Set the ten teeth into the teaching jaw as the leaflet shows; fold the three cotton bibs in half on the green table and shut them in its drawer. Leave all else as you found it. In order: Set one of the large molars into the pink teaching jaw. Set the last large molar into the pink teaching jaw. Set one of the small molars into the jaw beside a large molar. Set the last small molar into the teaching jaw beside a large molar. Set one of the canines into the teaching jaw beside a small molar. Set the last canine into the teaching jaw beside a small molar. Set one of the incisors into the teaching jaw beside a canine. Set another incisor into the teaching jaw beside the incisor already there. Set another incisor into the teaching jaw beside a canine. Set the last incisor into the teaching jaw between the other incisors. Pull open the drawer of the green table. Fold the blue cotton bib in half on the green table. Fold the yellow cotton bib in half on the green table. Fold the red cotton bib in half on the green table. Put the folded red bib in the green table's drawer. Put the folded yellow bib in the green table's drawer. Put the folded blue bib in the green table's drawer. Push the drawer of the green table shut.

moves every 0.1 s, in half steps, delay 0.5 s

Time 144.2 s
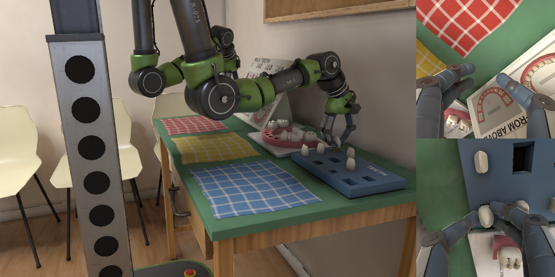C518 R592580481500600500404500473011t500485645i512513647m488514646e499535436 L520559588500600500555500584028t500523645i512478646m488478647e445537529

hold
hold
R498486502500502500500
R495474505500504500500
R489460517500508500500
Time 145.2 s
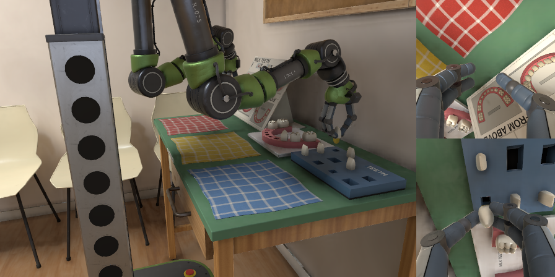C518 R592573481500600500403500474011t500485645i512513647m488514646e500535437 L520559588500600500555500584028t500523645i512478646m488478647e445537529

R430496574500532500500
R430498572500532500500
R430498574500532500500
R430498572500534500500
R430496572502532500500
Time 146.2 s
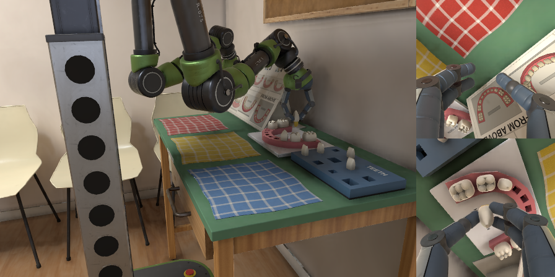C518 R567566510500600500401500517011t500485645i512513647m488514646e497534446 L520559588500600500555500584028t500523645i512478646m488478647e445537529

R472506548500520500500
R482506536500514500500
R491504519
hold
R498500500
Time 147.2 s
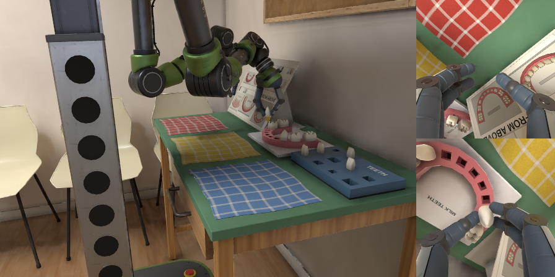C518 R550568532500600500412500548011t500485645i512513647m488514646e498528464 L520559588500600500555500584028t500523645i512478646m488478647e445537529

R498508498500508500500
R498512498500510500500
R499514496500512500500
R499514496500512500500
R498512498500510500500
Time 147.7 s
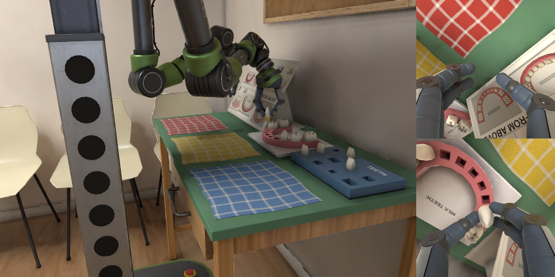C518 R550568532500600500412500548011t500485645i512513647m488514646e498528464 L520559588500600500555500584028t500523645i512478646m488478647e445537529

R498510498500508500500
hold
hold
hold
R498500498
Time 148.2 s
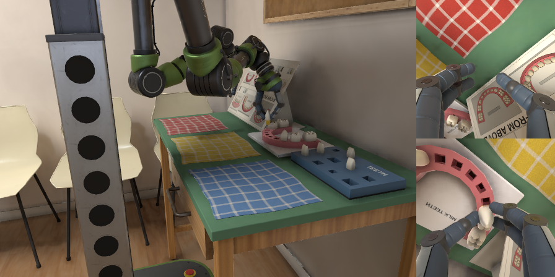C518 R550571532500600500416500554011t500485645i512513647m488514646e499528464 L520559588500600500555500584028t500523645i512478646m488478647e445537529

R498504498
R498508498
R498510498t500514495i500485494m500487495
R498514498
R498518498
R498520498
R498518500
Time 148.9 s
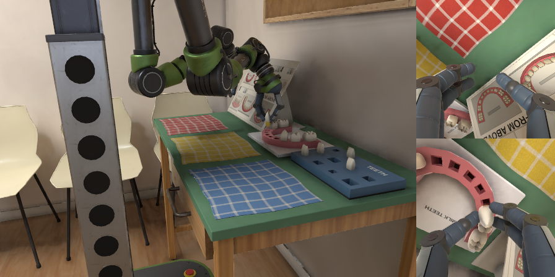C518 R550573532500600500418500557011t500485645i512513647m488514646e499527464 L520559588500600500555500584028t500523645i512478646m488478647e445537529

R498516500
R498514498
R498510498
R498508498
hold
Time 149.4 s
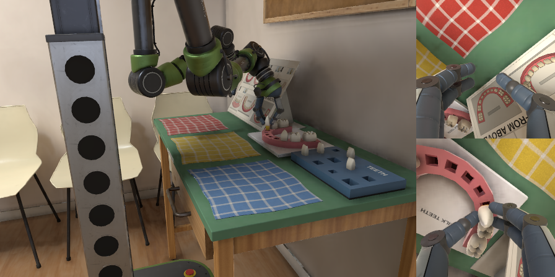C518 R549576532500600500418500557011t500485645i512513647m488514646e499528464 L520559588500600500555500584028t500523645i512478646m488478647e445537529

hold
hold
R498502498
R498504498
R498506498
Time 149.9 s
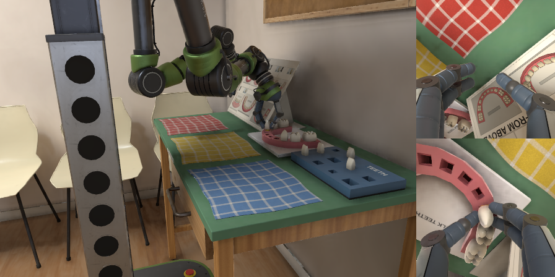C518 R549579532500600500418500557011t500485645i512513647m488514646e498528464 L520559588500600500555500584028t500523645i512478646m488478647e445537529

R498506498
R498508498
R498508498
L498498498
hold
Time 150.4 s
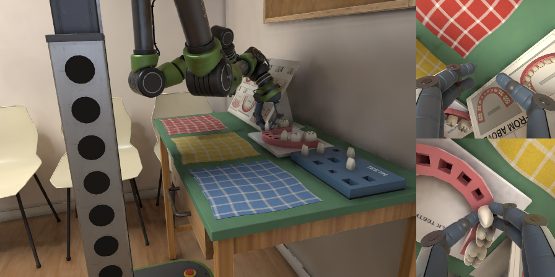C518 R549580532500600500418500557011t500485645i512513647m488514646e498528464 L520559588500600500555500584028t500523645i512478646m488478647e445537529

hold
R498502498
R498498498
Rt500515493i500487494m500488495
hold
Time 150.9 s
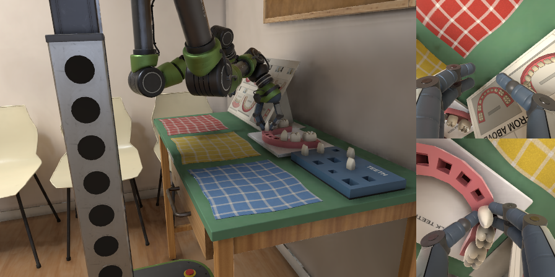C518 R549581532500600500418500557011t500485645i512512647m488513646e498528464 L520559588500600500555500584028t500523645i512478646m488478647e445537529

hold
Rt500508498i500493498m500494498
Rt500500501i500500501m500499500
Rt500498500i500501500m500502500
Rt500498500i500503500m500503500
Rt500497499i500504499m500504499
Rt500494500i500508500m500506500
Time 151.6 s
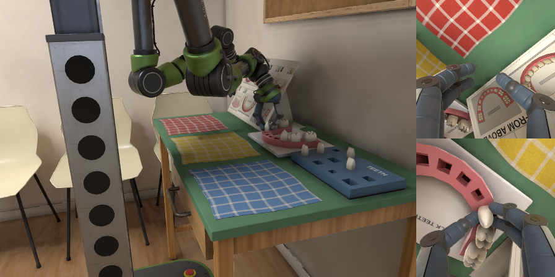C518 R549581532500600500418500557011t500485645i512513646m488514646e498528464 L520559588500600500555500584028t500523645i512478646m488478647e445537529

hold
Rt500497500
Ri500502500
hold
hold
hold
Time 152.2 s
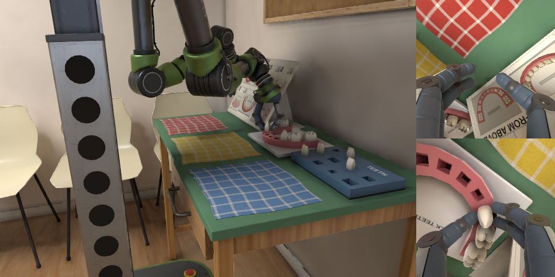C518 R549581532500600500418500557018t500481645i512516647m488517646e498528464 L520559588500600500555500584028t500523645i512478646m488478647e445537529

R498486498
R498474498
R501456496
R501446492502498500500
R514442474502490500500
R525450453500478500500
R537470433500470500500
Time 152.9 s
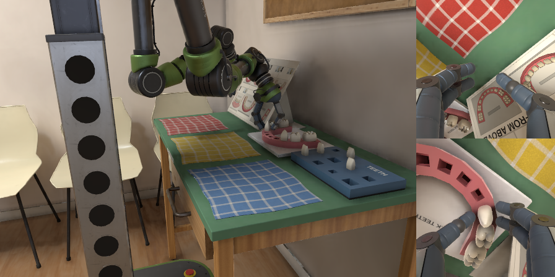C518 R549580532500600500418500557027t500477645i512522647m488521646e498528464 L520559588500600500555500584028t500523645i512478646m488478647e445537529

R542486425500466500500t500501500i500499500
R544496422500464500500
R544498422500462498500
R544498424500462498500
R544498424500462498500
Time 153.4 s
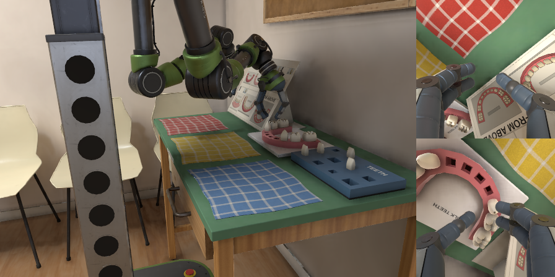C518 R552569527500600501414499550027t500477645i512522647m488521646e498529461 L520559588500600500555500584028t500523645i512478646m488478647e445537529

R544498424500464498500
R544500422500464498500
R544500422500464498500
R542500421500464498500
R540504421500464500500
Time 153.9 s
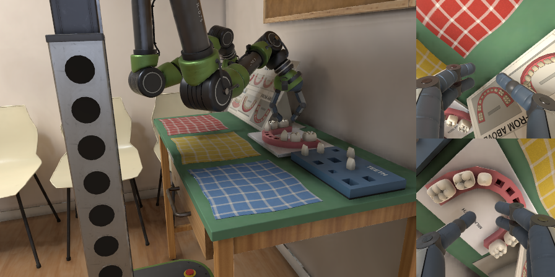C518 R562568511500600501403499524026t500478645i512521647m488521646e496533448 L520559588500600500555500584028t500523645i512478646m488478647e445537529

R539510419500464500500
R532516424500468498500
R524520433500474498500
R514520448500482498500
R510516463500488498500
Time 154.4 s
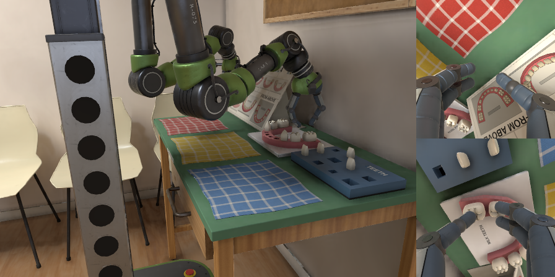C518 R572568494500600501400500496026t500478645i512521647m488521646e493536438 L520559588500600500555500584028t500523645i512478646m488478647e445537529

R505510479498492498500
hold
R499500496
hold
hold
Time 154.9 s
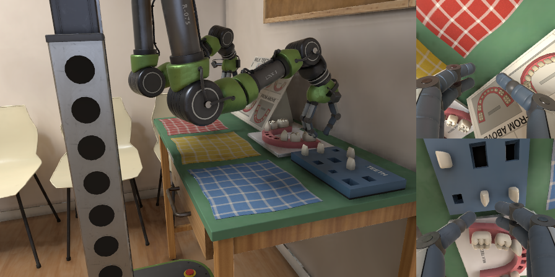C518 R578572480500600501403500477026t500478645i512521647m488521646e490537432 L520559588500600500555500584028t500523645i512478646m488478647e445537529

R498502500
R498508500
R498516500500500502500
R498522500
R500528498
R500532498
R500532500
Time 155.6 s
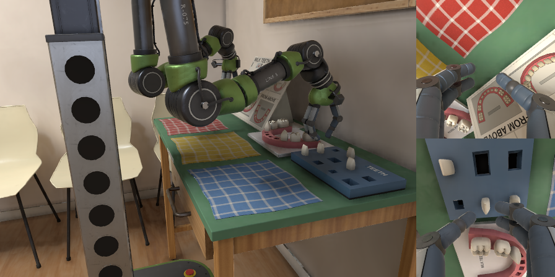C518 R579573477500600500404501473026t500478645i512521647m488521646e489537431 L520559588500600500555500584028t500523645i512478646m488478647e445537529

R498528500
R498520500
R498514500
R498508500
hold
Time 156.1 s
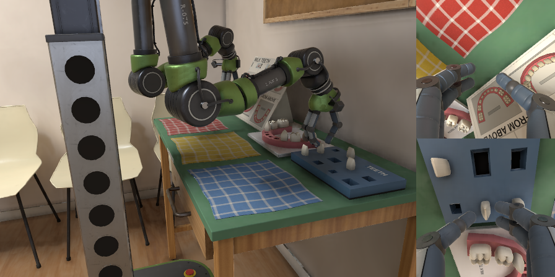C518 R579578477499600500404500473026t500478645i512521647m488521646e488537431 L520559588500600500555500584028t500523645i512478646m488478647e445537529

hold
hold
Rt500504500i500495500m500496500
hold
Rt500505500i500494500m500495500
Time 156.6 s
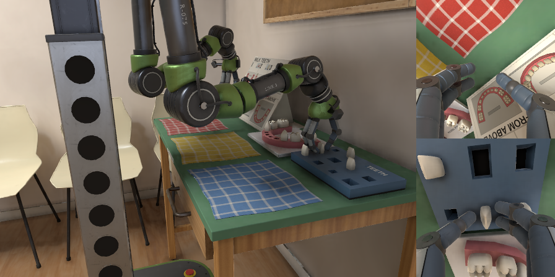C518 R579583478499600500404499473026t500478645i512521647m488521646e488537430 L520559588500600500555500584028t500523645i512478646m488478647e445537529

Rt500505500i500494500m500495500
Rt500505500i500494500m500495500
Rt500505500i500494500m500495500
Rt500505500i500494500m500495500
Rt500501500i500498499m500499500
Rt500506497i500494497m500496498
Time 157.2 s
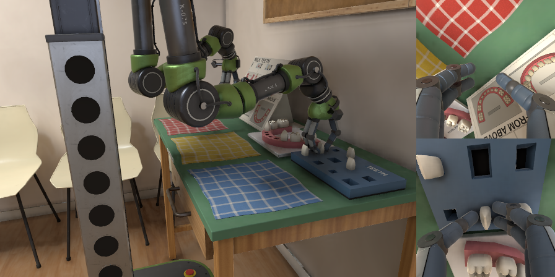C518 R579583478500600500404500473018t500482645i512517647m488518646e488537430 L520559588500600500555500584028t500523645i512478646m488478647e445537529

Rt500512494i500490495m500491496
Rt500516492i500487494m500488495
hold
Rm500488495
hold
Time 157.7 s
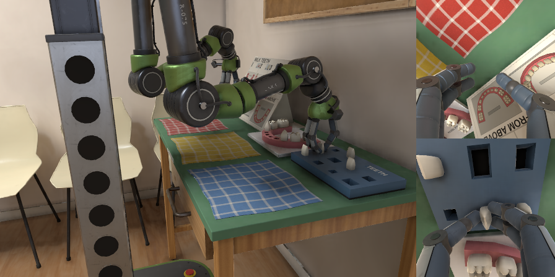C518 R579583478500600500404500473009t500486646i512512648m488513647e488537430 L520559588500600500555500584028t500523645i512478646m488478647e445537529

Rt500513494
hold
hold
R500494498
R500490498
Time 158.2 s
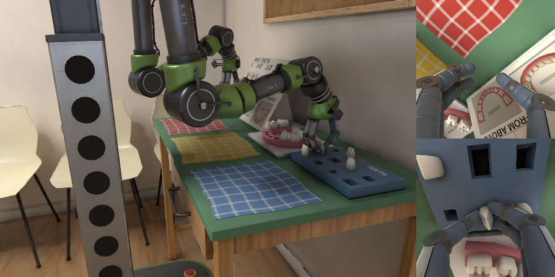C518 R579583478500600500404500473006t500488644i512511647m488513646e488537430 L520559588500600500555500584028t500523645i512478646m488478647e445537529

R500484498
R498480500
R498474500
R498472500
R498472500
R500474500
R498480500
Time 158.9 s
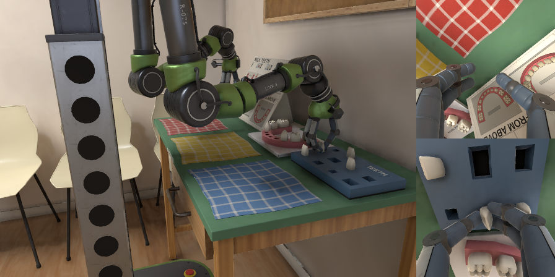C518 R579582477499600500404499473006t500488644i512511647m488513646e488537430 L520559588500600500555500584028t500523645i512478646m488478647e445537529

R498486498
R498492498
hold
hold
hold
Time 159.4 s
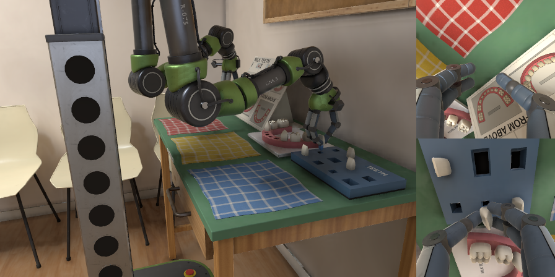C518 R579576478500600500404500473006t500488644i512511646m488513646e488537431 L520559588500600500555500584028t500523645i512478646m488478647e445537529

R498488502
R495476507500502500500
R489462517500506500500
R482458528500510500500
R466464548500514500500t500513495m500487495
R454478566500518500500
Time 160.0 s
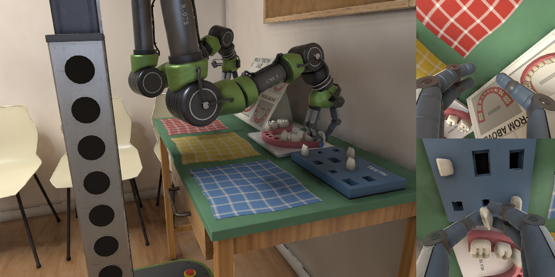C518 R579575477500600500404500473006t500488644i512511646m488513646e489537431 L520559588500600500555500584028t500523645i512478646m488478647e445537529

R444488578500522500500
R439494580500522500500
R439496580500522500500t500508497i500491497m500491497
R439498580502522500500
R439498582502524500500m500491496
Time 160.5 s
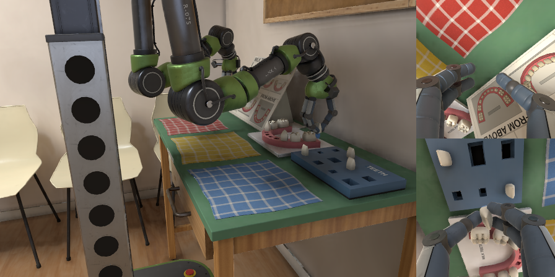C518 R576568482500600500402500478006t500488644i512511646m488513646e490537432 L520559588500600500555500584028t500523645i512478646m488478647e445537529

R439498582500524502500i500491496
R439498580500522502500
R442498578500522500500
R451500571500520500500
R460504563500516500500
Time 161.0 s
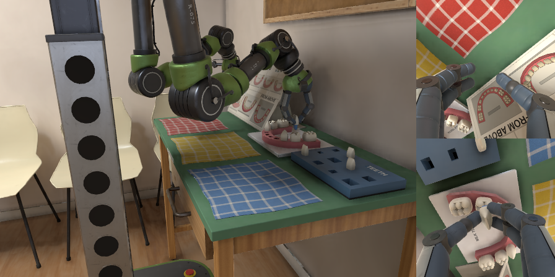C518 R565567498500600500400500493007t500488645i512510647m488512646e491536437 L520559588500600500555500584028t500523645i512478646m488478647e445537529

R474506551502512502500
R484508538502508500500
R491504521
R497500508500502500500
hold
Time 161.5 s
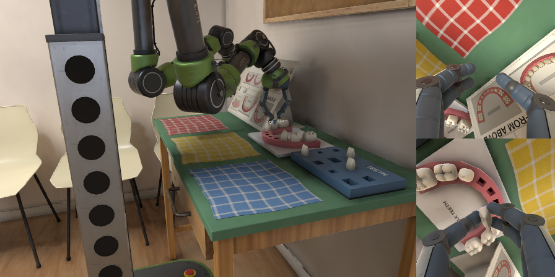C518 R552567516500600500401500511007t500487645i512510646m488512646e493534447 L520559588500600500555500584028t500523645i512478646m488478647e445537529

hold
hold
R498502498502504500500
R498506498500508500500
R497510495500512500500
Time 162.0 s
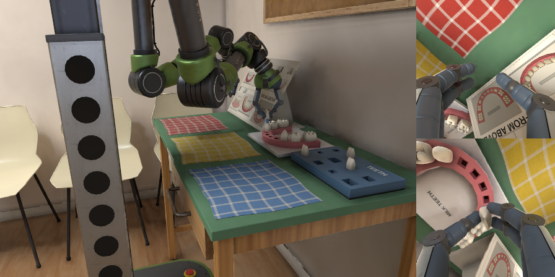C518 R547568526500600500402500518007t500487645i512510646m488512646e494533453 L520559588500600500555500584028t500523645i512478646m488478647e445537529

R497512495500516500500
R496514497500518500500
R498516498500518498500
R498512498500514498500
R498510498500512500500
hold
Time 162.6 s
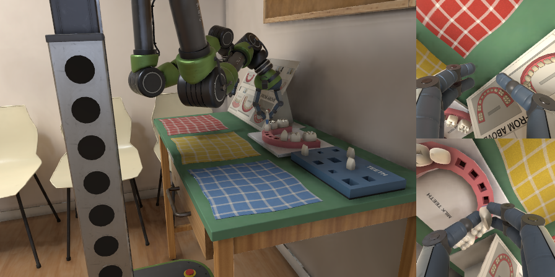C518 R547569526499600500402499521007t500487645i512510646m488512646e494532454 L520559588500600500555500584028t500523645i512478646m488478647e445537529

hold
hold
R498502498
R498504498
R498508498
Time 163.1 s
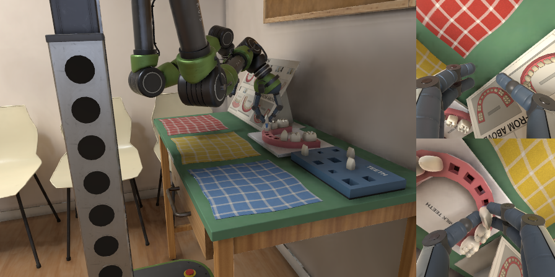C518 R547572525500600500406500534007t500487645i512510646m488512646e494532454 L520559588500600500555500584028t500523645i512478646m488478647e445537529

R498510498
R498514498
R498516498
R498518498
R498518498
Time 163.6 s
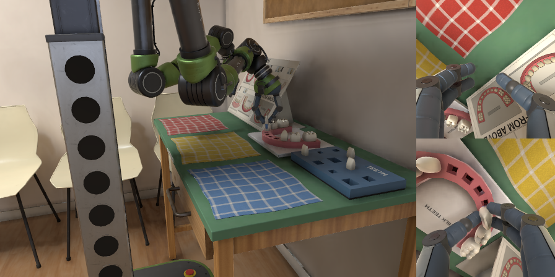C518 R547573525500600500406500535007t500487645i512510646m488512646e494532455 L520559588500600500555500584028t500523645i512478646m488478647e445537529

R498516498
R498514498
R498510498
R498508498
hold
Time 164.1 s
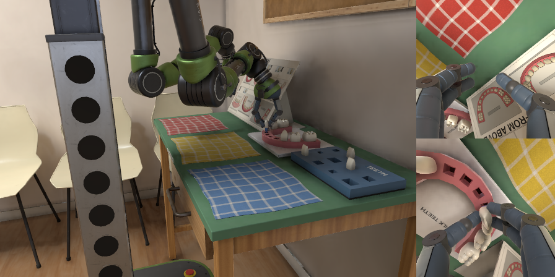C518 R547576525500600500406500535007t500487645i512510646m488512646e494532454 L520559588500600500555500584028t500523645i512478646m488478647e445537529

hold
hold
R498502498
R498506498
R498508498
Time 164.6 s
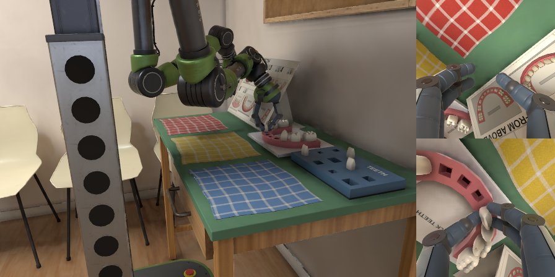C518 R547579525500600500406500535007t500487645i512510646m488512646e494532454 L520559588500600500555500584028t500523645i512478646m488478647e445537529

R498508498
R500506498
R500506498
R498506498t500511495m500491496
Rt500513495i500490496m500489496
Rt500514494i500489495m500488495
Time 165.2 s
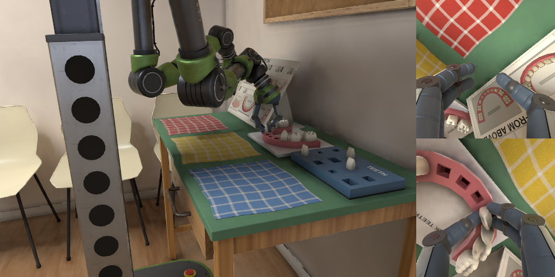C518 R547581525500600500406500535007t500487645i512510646m488512646e494532454 L520559588500600500555500584028t500523645i512478646m488478647e445537529

hold
R498506498
Ri500489496
R498502498
R498500498
R498498498
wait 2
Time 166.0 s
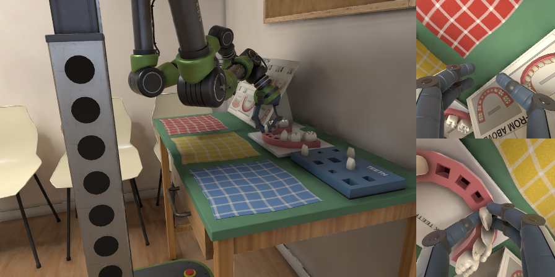C518 R547581525500600500406500535006t500487644i512510646m488512646e494532454 L520559588500600500555500584028t500523645i512478646m488478647e445537529

Rt500509497i500493497m500492497
Rt500503499i500498499m500497499
Rt500499500i500501500m500501500
Rt500498500i500502500m500502500
Rt500497500i500503500m500503500
Rt500496500i500504500m500504500
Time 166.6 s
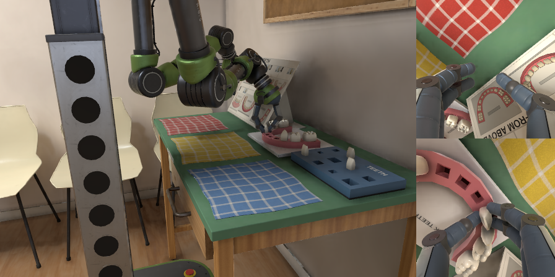C518 R547581525500600500406500535006t500487645i512510646m488512646e494532454 L520559588500600500555500584028t500523645i512478646m488478647e445537529

Rt500492500i500509500m500508500
Rt500491500m500506500
hold
Rt500499500
hold
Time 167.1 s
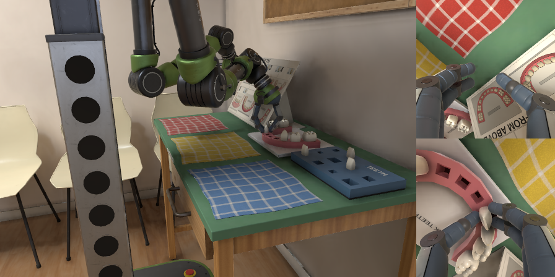C518 R547581525500600500406500535012t500484645i512512646m488514646e494532454 L520559588500600500555500584028t500523645i512478646m488478647e445537529

hold
R498486498
R498472498
R500454498
R501442492500498498500
R511442467500488498500
R521452439498478500500
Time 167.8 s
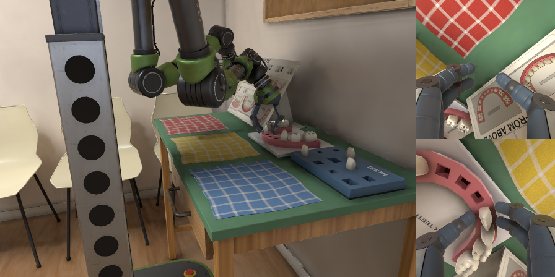C518 R547581525500600500406500535027t500477645i512521647m488521646e494532454 L520559588500600500555500584028t500523645i512478646m488478647e445537529

R533472414498468500500
R537486402500464500500
R540494399500462500500
R538496399500462500500
R537498400500462498500
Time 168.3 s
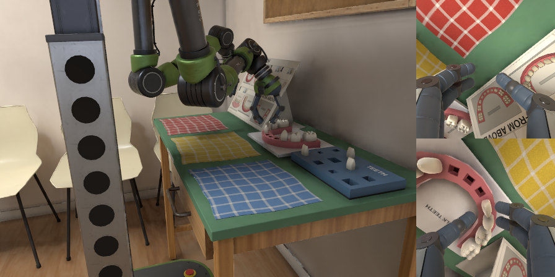C518 R548572524500600500406500533026t500477645i512521647m488521646e494533453 L520559588500600500555500584028t500523645i512478646m488478647e445537529

R537500400500464498500
R537504400500464498500
R535508402498466500500
R530516411498472500500
R523520427500480498500
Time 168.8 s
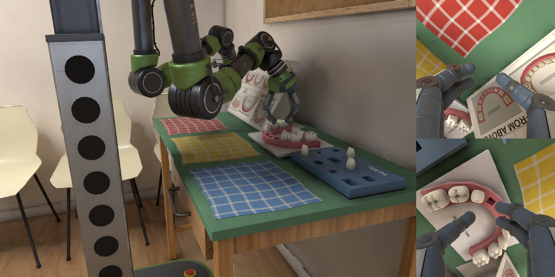C518 R556568504500600500400500507026t500477645i512521647m488521646e489536438 L520559588500600500555500584028t500523645i512478646m488478647e445537529

R517520444500486498500
R510516459500490498500
R506510477
hold
R499500496
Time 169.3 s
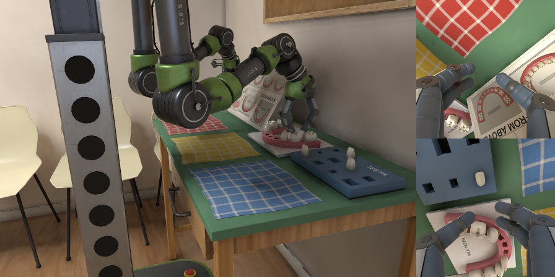C518 R564569482500600500402500480026t500477645i512521647m488521646e482537427 L520559588500600500555500584028t500523645i512478646m488478647e445537529

hold
hold
R498502500
R498508500
R498512500
